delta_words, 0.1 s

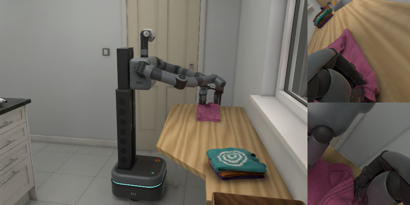R 523 578 2113, 0 100 -5, 18 5 98, 0, tips 16 52 117, 24 54 123, 6 57 124, -13 52 121. L 403 577 2139, -2 100 -8, 19 8 98, 0, tips 17 -44 120, 24 -58 125, 6 -57 125, -13 -51 121. Base. Camera 614, 0 26 97, 100 0 0

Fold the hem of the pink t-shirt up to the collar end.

R left 2 up 12 near 10 tipaway 0t505521488i498481491m500489495r500499500 L left 1 up 13 near 10 tipaway 0t505471484i498525488m500512494r500500501 B500500500
